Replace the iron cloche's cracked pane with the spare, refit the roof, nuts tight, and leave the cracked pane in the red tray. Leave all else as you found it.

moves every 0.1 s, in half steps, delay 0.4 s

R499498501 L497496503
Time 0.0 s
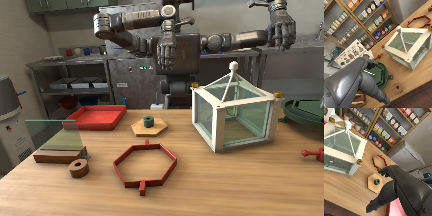C523 R508539458500600500486500401096t515488623i521606624m504606625r487607622l472604602e433496491 L614527454500600500514500599096t515512623i521394624m504394625r487393622l472396602e655522531

hold
Li501500500r500511501l500502501
L499498501i502500500m501500500r500542494l502524507
Li502500500m502500500r502563467l506554496
Lr503550448l507561468
Lr502523457l505538455
Ll501511465
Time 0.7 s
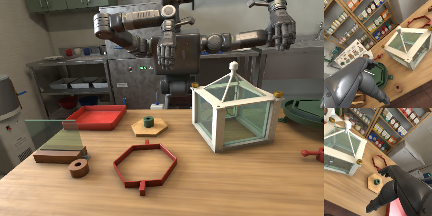C523 R508539458500600500486500401096t515488623i521606624m504606625r487607622l472604602e433496491 L614527454500600500514500599096t515512623i522395624m504394625r487401622l472398603e655522531

Ll500500486
Lr500500498l501500497
Lr500500498l501500498
Ri501500500r500489501l500498501 Lr500500498
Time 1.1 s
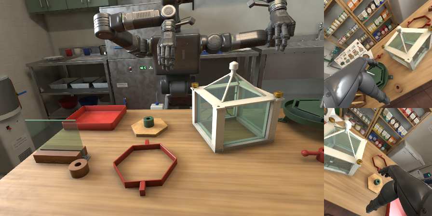C523 R508539458500600500486500401096t515488623i521606624m504606625r487607622l472604602e433496491 L614527454500600500514500599096t515512623i523394624m506394625r490460572l479463570e655522531

Ri502500500m501500500r500458494l502476507 Lr500500498
Ri502500500m502500500r502437467l506446496 Ll500500499
Rm502500500r503450448l507439468
Rl505462455 Lr500499499l500499499
Rl501489465
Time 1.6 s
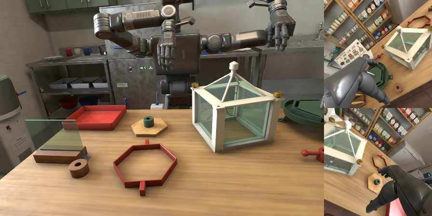C523 R508539458500600500486500401096t515488623i522605624m504606625r487599622l472602603e433496491 L614527454500600500514500599096t515512623i523394624m506394625r490461568l479462561e655522531

Rl500500486 Lr500499499
Rr500500495l501500495
Rl501501496 B505503506
Rr500501497l500501497 B516509520
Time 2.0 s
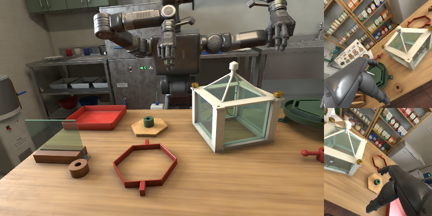C523 R508539458500600500486500401096t515488623i523606624m506606625r490540575l479538577e433496491 L614527454500600500514500599096t515512623i523394624m506394625r490461567l479462561e655522531

B529517538
B539524551
R505504490 B542526555
B538523548
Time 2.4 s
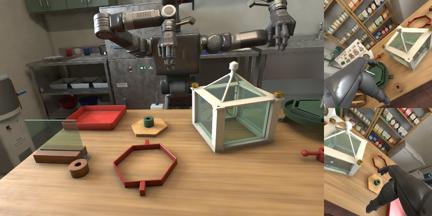C523 R510539457500600500487500401096t515488623i523606624m506606625r490540567l479539560e433496490 L615526455501600500513500599096t515512623i523394624m506394625r490460566l479461560e655522531

B526515534
B511506515
hold
hold
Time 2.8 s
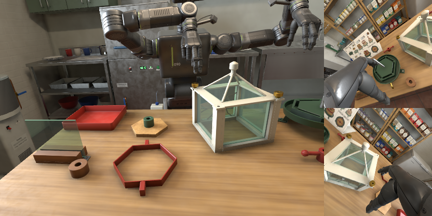C523 R535540438500600501502501400096t515488623i523606624m506606625r490540566l479539560e452496463 L640527451500600501498499600096t515512623i523394624m506394625r490460566l479461560e666522534

hold
hold
hold
hold
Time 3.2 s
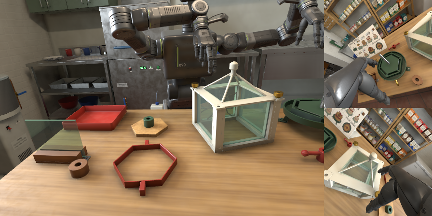C523 R541539436500600500506500400096t515488623i523606624m506606625r490540566l479539560e461495452 L645526453500600500494500600096t515512623i523394624m506394625r490460566l479461560e671522536

hold
hold
hold
hold
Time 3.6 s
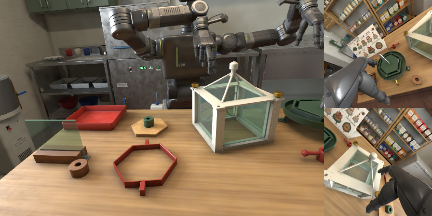C523 R542539435500600500506500400096t515488623i523606624m506606625r490540566l479539560e461496452 L646527452500600500494500600096t515512623i523394624m506394625r490460566l479461560e670522536

hold
L497500500
L499504496500500503500
L499510490498502507500
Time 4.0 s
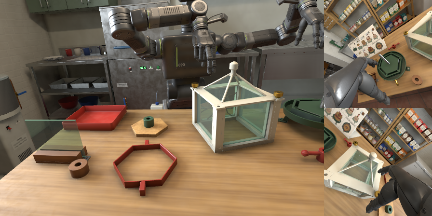C523 R542539435500600500506500400096t515488623i523606624m506606625r490540566l479539560e461496452 L646527452500600500494500600096t515512623i523394624m506394625r490460566l479461560e670522536

L501518483498504513500
L497526473498506515500e502550470
L490534463498508515500e499554457
L478536450498510515500e496556446
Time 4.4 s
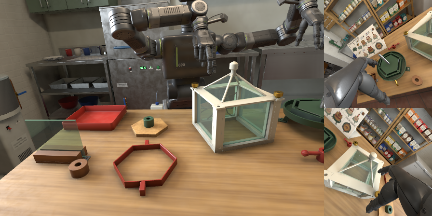C523 R542539435500600500506500400096t515488623i523606624m506606625r490540566l479539560e461496452 L646528452499600500494500600096t515512623i523394624m506394625r490460566l479461560e670522535

L464538441499514517500e491556435
L449534430498520515500e484550422
L430530425498524513500e479540413
L415522421498526507500e472528403
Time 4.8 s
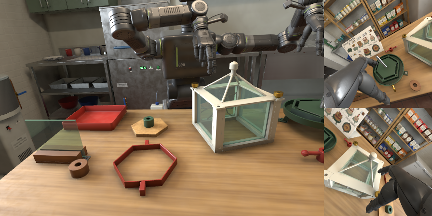C523 R542539435500600500506500400096t515488623i523606624m506606625r490540566l479539560e461496452 L645534445489599499498501600096t515512623i523394624m506394625r490460566l479461560e671531530

L400512419499528501500e467514397
L390502422496530496500e460498395
L386494434495530491500e457486404
L386486442493530487500e454474409
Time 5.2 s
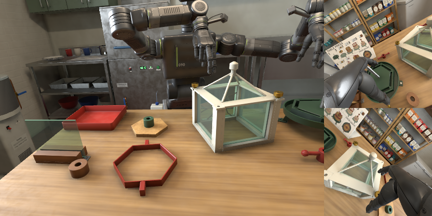C523 R542539435500600500506500400096t515488623i523606624m506606625r490540566l479539560e461496452 L634541431479598501512501599096t515512623i523394624m506394625r490460566l479461560e668541515

L394482451493526484500e452464416
L404480458493522484500e453462429
L416482469493520484500e458462443
L433482478493516484500e465464456
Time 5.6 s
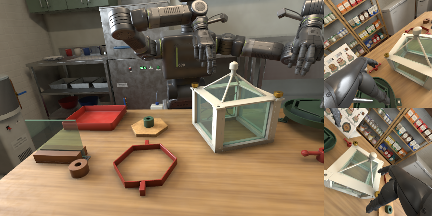C523 R542539435500600500506500400096t515488623i523606624m506606625r490540566l479539560e461496452 L615542418482598504530502595096t515512623i523394624m506394625r490460566l479461560e660542494

L450486487495512486500e473472468
L468488492495506491500e481482480
L483494497e492492491
hold
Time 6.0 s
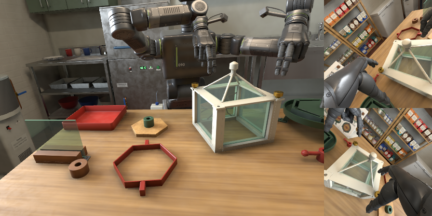C523 R542539435500600500506500400096t515488623i523606624m506606625r490540566l479539560e461495452 L596539408493600503546501589096t515512623i523394624m506394625r490460566l479461560e651534479

L497498503500500500500
hold
hold
hold
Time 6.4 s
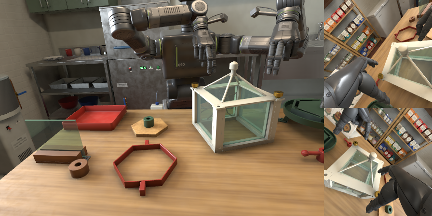C523 R542539435500600500506500400096t515488623i523606624m506606625r490540566l479539560e461495452 L589537406500600500551500586096t515512623i523394624m506394625r490460566l479461560e647530475

hold
L498496504
hold
hold
L497496503
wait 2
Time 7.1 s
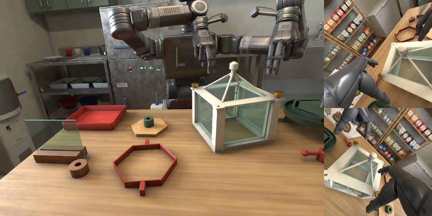C523 R542539435500600500506500400096t515488623i523606624m506606625r490540566l479539560e461496452 L589537406500600500551500586096t515512623i523394624m506394625r490460566l479461560e647530475

R496498501500504500500t500503501i500494501m500497500 L497498500500504500500t500497501i500506501m500503500
R493498501500510500500t500508501i500488501m500491500 L497498497500508500500t500491501i500512501m500509500
R490498501500520500500t500512501i501486501m500488500 L497500494500514500500t500488501i501514501m500512500
R487500501500528500500t500512500i501488500m500488500 L499500490500518500500t500489500i501512500m500512500
R483500499500534500500t500511500i500489500m500488500e514476509 L499502487500524500500t500489500i500511500m500512500
R480500499500536500500t500512500i500489500m500488500e515464516 L499502484500530500500t500487500i500511500m500512500
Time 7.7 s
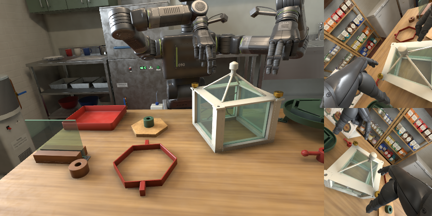C523 R542539435500600500506500400096t515488623i523604625m506606625r490540566l479539560e461495452 L589537406500600500552500586096t515512623i523396625m506394625r490460566l479461560e647530475

R479498501499538499500t500514500i500489500m500488500e518456522 L498504483500534500500t500486500i500511500m500512500
R482500501500538500500t500512500i500488500m500488500e519458520 L499504484500532500500t500488500i500512500m500512500
R480500499500540500500t500510500i500495500m500489500e520460522 L499504484500532500500t500490500i500505500m500511500
R480500499500540500500t500503500i500495500m500495500e522464521 L499502484499532499500t500498500i500505500m500505500
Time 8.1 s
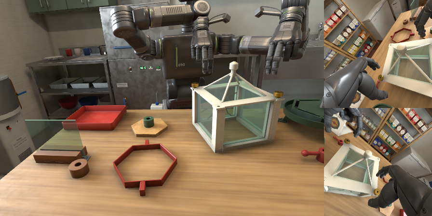C523 R540540435500600501488501401071t515503624i524587626m506591625r490540566l479539560e463493453 L589537404500600500561500579071t515497624i524413626m506410625r490460566l479461560e645530473

R480500499499540501500t500502500i500498500m500496500e522474515 L498502483500532500500t500498500i500502500m500504500
R480498499499538501500t500503500e522474515 L498500483499532501500t500501500i500501500m501500500
R482500501500538500500t500505499i500497499m500497499r500500499e523474516 L498504483499534501500t501487498i499506499m500507498r500500498l500500499
R482500501500540500500t501519496i499490498m500490497r500500497l500501498e521480513 L499504484499534499500t500498500i500501500m500501500r500500499
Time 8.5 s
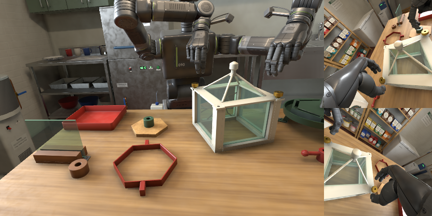C523 R536540434500600500462500407041t515518624i524573626m506575625r490540566l479539560e467485457 L590538400500600501578500563042t515482624i524427626m506425625r490460566l479461560e642531470

R484502501500540500500t500503500i500499500m500498500r500500499l501500500e521492505 L499506487499532499500t500492499i500504499m500504499
R486506499500538500500t500496501i500504501m500503501r500500501e524492505 L499508490500532500500t499503501i500497500m500497501r500500501
R490508501500538500500l500500501e529484511 L499510493500532500500
R493510501500538500500e531488510 L497512497500532500500
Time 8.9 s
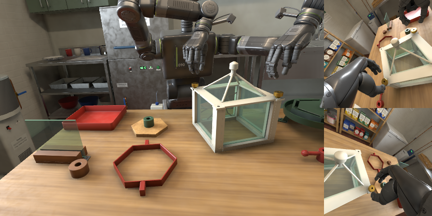C523 R533540434500600500439500421034t515521624i524571625m506571625r490540566l479539560e471479461 L590540397499600500590500544035t515479624i524429625m506429625r490460566l479461560e637530466

R496512501500536500500 L497512500499528499500
R496512501500534500500 L497512500500524500500t500501500
R497508503500524500500 L499506501500516500500
R497504503500514500500 L497502503500510500500
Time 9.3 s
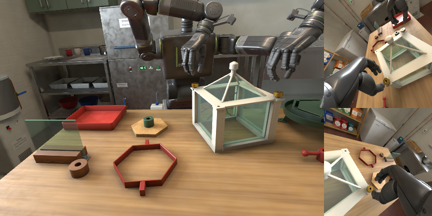C523 R530542433500600500420500440032t515524624i524571626m506571625r490540566l479539559e475476463 L590542394500600500597500522032t515476624i523430625m506429625r490460566l478461559e630528462

R499500501500508500500 L498498504499506499500
hold
R499500501500500500500
hold
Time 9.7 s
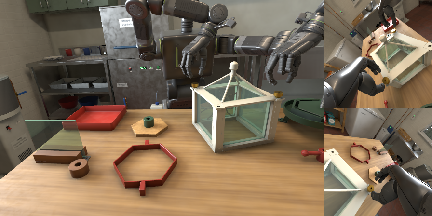C523 R530544433500600500409500458034t515522624i524572626m506571625r490540566l478539559e480477462 L590544393500600500600500507034t515477625i523429625m506428625r490460566l478461559e626527460

R497498503
R497500503500502500500 L497504503
R498504504500506500500 L497512503
R497516503500514500500 L499526501
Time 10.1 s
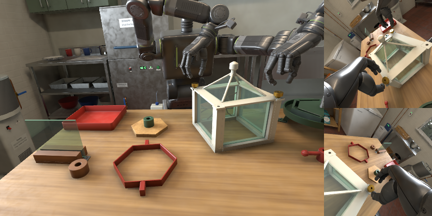C523 R530544433500600500407500463034t515522624i524572626m506571625r490540566l478539559e481477462 L590544394500600500600500503034t515478625i523429625m506428625r490460566l478461559e626527459

R499526501499524499500 L499538501
R499532501499530499500 L499542501
R499534501500532500500 L497534503
R497530503500528500500 L497520503500498500500
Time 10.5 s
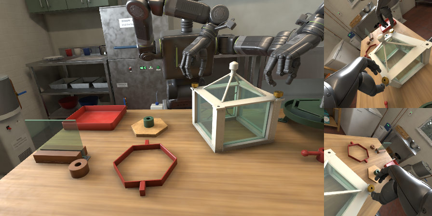C523 R530545434500600500407500464034t515522624i524572626m506571625r490540566l478539559e481477462 L590546394500600500600500503034t515478625i523429625m506428625r490460566l478461559e626528459

R497522503500520500500
R497512503500516500500
R497502503500520500500
R499498501499538499500
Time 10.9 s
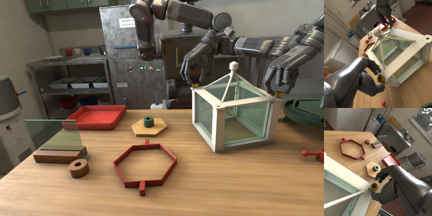C523 R530551433500600500402500482034t515522624i524572626m506571625r490540566l478539559e484481459 L590554394500600500600500503034t515478625i523429625m506428625r490460566l478461559e627533460

R499498501499564499500e517514492
R499500501501578499500
R499498501501576499500
R497498503500556500500
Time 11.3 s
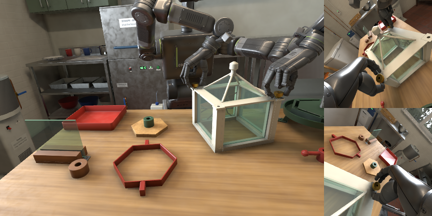C523 R530555433500600500400500494034t515522624i524572626m506571625r490540566l478539559e486483458 L590555394500600500600500504034t515478625i523429625m506428625r490460566l478461559e628534461

R496498501500530500500
hold
hold
hold
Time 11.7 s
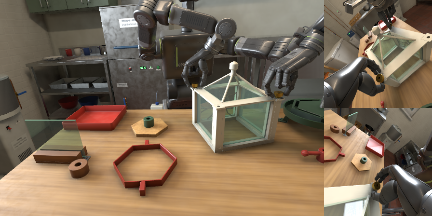C523 R530555434500600500407500536034t515522624i524572626m506571625r490540566l478539559e488486456 L590555394500600500600500504034t515478625i523429625m506428625r490460566l478461559e628534461

hold
hold
R496496504
hold
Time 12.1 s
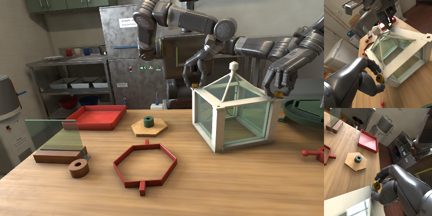C523 R530555433500600500416500554034t515522624i524572626m506571625r490540566l478539559e487487456 L590555394500600500600500504034t515478625i523429625m506428625r490460566l478461559e628534461

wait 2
Rt500503500i500496500m500497500 Lt500497500i500502500m500503500
Rt500506500i500494500m500492500 Lt500494500i500507500m500508500
Ri500494500m500490500 Li500510500m500510500
Rt500505500i500494500m500495500 Lt500495500i500504500m500505500
Rt500501500i500498500m501500500 Lt500500499i500504500m500504500
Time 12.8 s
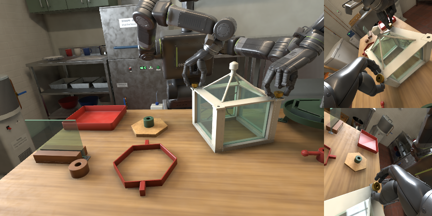C523 R530554434500600500415500553034t515522624i524572626m506571625r490540566l478539559e487487456 L590555394500600500600500504034t515478625i523429625m506428625r490460566l478461559e628534461

Rt500508498i500496499m500498498r500500499l501500499 Lt501491498i500503499m500503499r500500499
Rt501515496i499494498m500494497r500500497l501500497 Lt502482495i499508498m500507497r500500497l501500497
Rt501516495i499493497m499493497 Lt503475492i498511496m500510495
R497498503500498500500t501517495i499492497m500491497r500500497l501500497 Lr500500497
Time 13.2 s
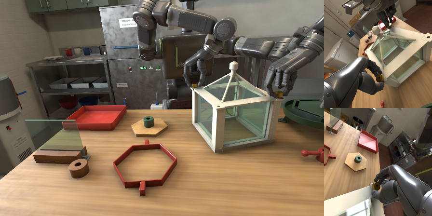C523 R530554434500600500415500553023t515527624i524566626m506564626r490540566l478539559e487487456 L590555394500600500600500504023t515473625i523436625m506437625r490460566l478461559e628534461

R497498503500488500500r500500497l500500498 L497496503500490500500t502475492i498512496m499511495r500500497l501500498
R497496503500472500500l500500498e508492506 L497496503500474500500l501499498
R499496501500440500500r500500497l500500498 L497496503500444500500r500500497l500500498
R499496501499410501500 L497496503499420499500r500500497l500500498e561520542
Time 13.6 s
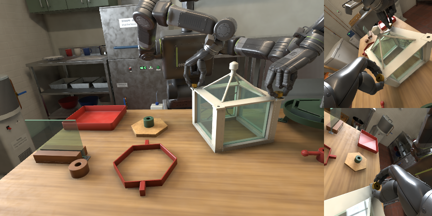C523 R530555434500600500415500553019t515529624i524563625m506563625r490540564l479539557e487487456 L590555394500600500600500504019t515471624i524437625m506438625r490460564l479461557e628534461

R499498501499392499500m499492497r500500497l500501498 L497496503499406499500
R497498503499388499500 L497496503500404500500t503476491r500499498l500499498
R497498503500390500500t501518494i498491497m499491496r499501498l500501498e454478513 L497496503501406501500
R497496503499390501500t502521493i498490497m500490496 L497496503500408500500
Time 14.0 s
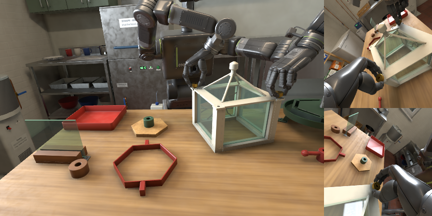C523 R530555434500600500404500527019t516529624i524563625m507563625r491540560l479539554e488485457 L590555394500600501596500529019t514471624i523437625m506438625r490460560l479460554e632536463

R497496503500390500500t502523492i498489497m500489496l500501499 L496496501500408500500r500499498l500499499
R496496501500388500500t501523492r500501499l500501499 L496496501500404500500
R497498500500390500500e408508507 L496496501500398500500
R499498501500390500500t500520493i498490497m500491496r500501499 L496496501501394499500t504476492r499498499
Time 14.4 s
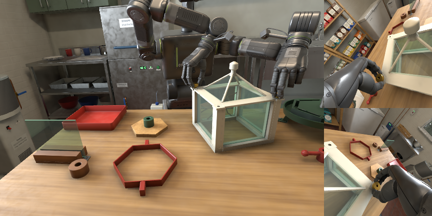C523 R530555434500600500411500454018t516529624i524563625m506562625r490541557l479541552e481481459 L590555394500600501559499581018t514471624i523437625m506438625r490459558l479460552e642538471

R499498501500396500500t501523492i498489496m500490495r500502499 L496496501501394499500
R497498503499402499500t500516495i499492498m500493497e401538511 L496498501501394499500e437478452
R497498503499406499500 L494498503501392499500e434450455
R499498501500406500500 L494498503501388499500e428424458
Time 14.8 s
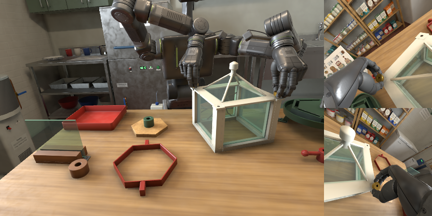C523 R530554434500600500468500405018t516529624i524563625m506562625r490542556l478542551e465481461 L590555394500600500496500600018t514471624i523437625m506438625r490459556l478459551e642537471

R499498501500408500500m499492497 L493498501503386497500e419402463
R499498501500410500500 L494498503503386497500e409390470
R499498501499418499500 L496496501501396499500e406402478
R497498500499432499500 L496496501500412500500e411422487
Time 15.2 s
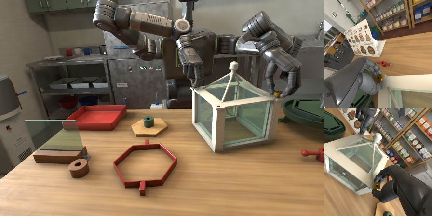C523 R530554434500600500535500406019t516530624i524563626m506563625r490543556l478542551e445487463 L590555394499600500431500572018t513471624i523437625m505438625r490457556l478459551e632531463

R499498501500458500500 L496496501500446500500
R499498501t500517495i498490497m500491497 Lt506478492i498513496m500513495
Rt500520494i498489496m500490496
Rt499515496i499491497m500492497
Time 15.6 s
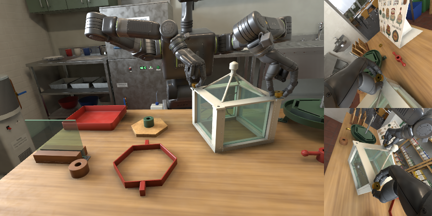C523 R530554434500600500581500441018t516530624i524563626m506563625r490543556l478542551e434496464 L590555394500600500400500507018t513470624i523437625m505437625r490457556l478459551e616512457

hold
L499498501500500500500
Rt500515495
hold
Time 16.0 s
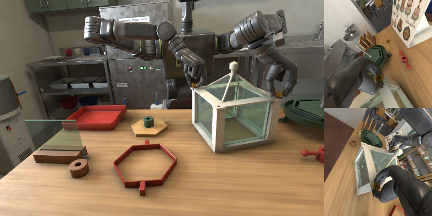C523 R530554434500600500588500452018t516530624i524563625m506563625r490543556l478542551e432500464 L590555394501600500400501491018t515470624i524436625m505437625r490457556l478459551e609507456

R499498501
Rt500509497i499495498m500495498 Lt502486496i499508497m500507497
R499498501500504500500t500502500i500499500m500499500 L497496500501504501500t500498500i500501500m500501500
R499498501500510500500t500499500i500501500m500501500 L496496498501512501500t500501500i500499500m500499500e500484506
R499498501500524500500t500499500i500501500m500501500 L494496500501530501500t500501500i500499500m500499500e509466513
R499498501500542500500t500498500i500502500m500502500 L497496503501554501500t501502500i500498500m500499500e533458524
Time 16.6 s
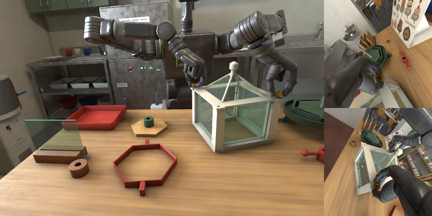C523 R529554434500600500588500452018t516530624i524563625m506563625r490543556l478542551e432500464 L590555394501600499400501491018t515470624i524436625m505437625r490457556l478459551e609507456

R500498503500564500500t500498500i500502500m500503500 L500496503501582501500t501503500i500498500m500499499
R501498504499580501500t500496500i499505500m500505500r500498502l500499502 L500496503501602501500t500505500i500496500m500496499r500501502l500501502e582480541
R503498503500588500500r500499504l500499503 L500496503500610500500m501496499r500501504l501503503
R501496501500592500500t499498500i499502500r500498507l501497504 L503496503500610500500t500502500i500498500r501503505l501502505
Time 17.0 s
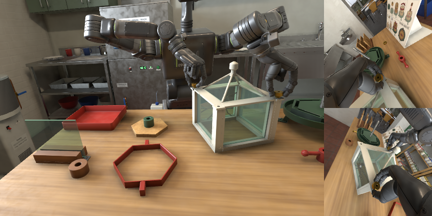C523 R529554433500600500582500442022t516528624i525566626m506565625r490543556l478542551e432498464 L590555394501600500400501504023t514471624i524434626m505434626r490457556l478459551e610504457

R501498501500592500500l501499505 L501496501499606501500m501499500r500501506
R501498501500594500500m501500500r500500504e597456489 L501498501500604503500m500501500r500500504
R501498501500598500500r500500502l500500503 L501498501500604500500m500501500r500500504l500500502
R500498503500604500500r500500502 L501496501500604500500r500500502
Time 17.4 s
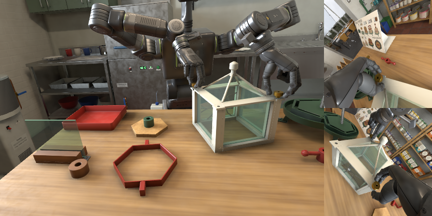C523 R529554434500600500541500409031t516524624i524570626m506570626r490542559l478541553e440489464 L589554394501600500425500567031t515476624i524430626m506430625r490458559l478461554e625499465

R500498503500606500500l500500502e605480492 L500498503499600501500r500500502l500500502e544536527
R499500501501608501500r500499501 L500498500500596503500r500500501
R499498501501608501500r500499501 L500498500500592503500l501500502
R497500503500608500500 L500498500500590500500
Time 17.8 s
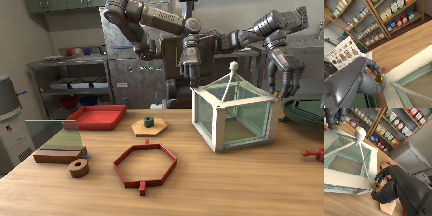C523 R529554433501600500476500403031t515524624i524570626m507570626r490541564l479539558e457481462 L590554394501600500488500599032t515476624i524430626m506430625r490460564l479461557e641504474

R499498501500608500500e564516492 L499498501500590500500
R499498501500608500500 L496496501500592500500
R499498501500606500500 L496498501499594501500e456524453
R497498503500602500500 L497496503499592501500
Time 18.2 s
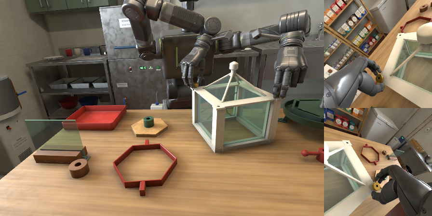C523 R530554434500600500417500444031t515524624i524570626m507570626r490540566l478539559e476479460 L590555394500600500551500586032t515476624i524430626m506430625r490460566l479461559e647512478

R497498503500590500500 L497498503499582501500
R497500503500570500500 L497498503500564500500
R499498501499540499500 L497498503499536499500
L497496503499514499500
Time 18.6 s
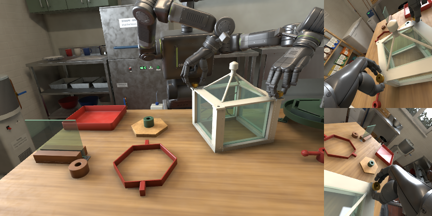C523 R530554434500600500400500506031t515524624i524570626m507570626r490540566l478539559e487483458 L590554394500600501588500547032t515476624i524430626m506430625r490460566l479461560e643519472

hold
hold
R497500503500496500500t500501500i500497500m500498500 L499498501500496500500t500499500i500503500m500501500
R496500501500494500500t500505500i500494500m500494500 L499500501500494500500t500495500i500506500m500505500
